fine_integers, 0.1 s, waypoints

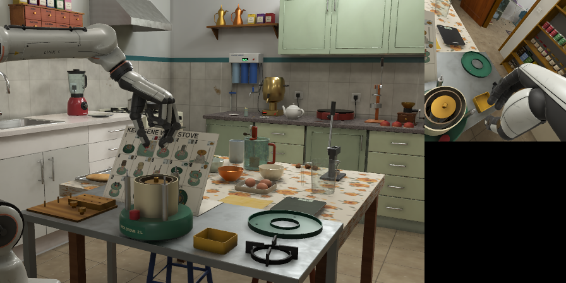R 362 -306 295, 1 -1 -100, 19 -98 1, 23, tips 21 45 176, 33 89 178, 9 88 178, -14 57 94, -30 56 84. Base. Camera -844 -560 483, 99 8 -15, 8 -100 1
36186,-30600,29544,31188,2922,133,2261,2078,4474,17617,3335,8882,17788,914,8847,17761,-1420,5681,9420,-3028,5559,8442,0,0,0

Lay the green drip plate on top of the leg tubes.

36211,-30602,29527,31249,2950,99,2315,2079,4486,17617,3333,8890,17787,917,8857,17760,-1426,5673,9411,-3043,5576,8410,-1023,-3196,0
